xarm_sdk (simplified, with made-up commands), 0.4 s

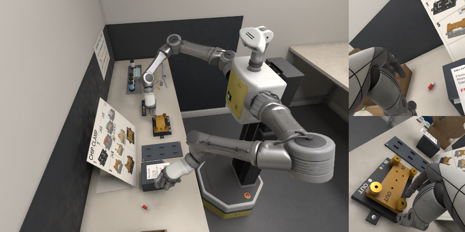R 590 -126 60, 0 0 -100, 2 100 0, 21, tips 14 25 134, 16 79 135, 7 47 77, -11 44 69. L 565 419 143, 32 11 -94, -89 -32 -34, 34, tips 14 -16 125, 16 -86 127, 7 -47 80, -11 -43 71. Base. Camera 571 818 891, -9 -73 -67, -99 14 -2
right.set_servo_cartesian([589.5, -125.6, 60.3, -180.0, 0.0, 179.0])
right.set_gripper_position(176)
right.move_thumb(14.4, 25.5, 134.3)
right.move_index(16.3, 79.0, 135.5)
right.move_middle(6.5, 47.3, 77.2)
right.move_ring(-10.7, 44.4, 68.7)
left.set_servo_cartesian([565.0, 419.0, 142.7, -160.4, 0.0, -70.0])
left.set_gripper_position(279)
left.move_thumb(13.7, -16.2, 125.4)
left.move_index(16.1, -85.6, 126.5)
left.move_middle(6.6, -47.2, 80.0)
left.move_ring(-10.6, -43.2, 70.8)
base.move(0.0, 0.0, 0.0)

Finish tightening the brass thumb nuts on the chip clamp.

right.set_servo_cartesian([585.9, -123.2, 77.3, -180.0, 0.0, 179.0])
right.set_gripper_position(162)
right.move_thumb(14.0, 25.8, 134.3)
right.move_index(16.3, 76.0, 135.5)
right.move_middle(6.6, 47.0, 80.5)
right.move_ring(-10.8, 44.2, 70.3)
left.set_servo_cartesian([564.7, 419.0, 142.9, -160.5, 0.0, -70.0])
left.move_thumb(13.4, -15.5, 125.5)
left.move_index(16.3, -85.3, 126.0)
left.move_middle(6.6, -47.2, 80.1)
left.move_ring(-10.6, -43.2, 70.4)
base.move(0.1, 0.0, 0.0)
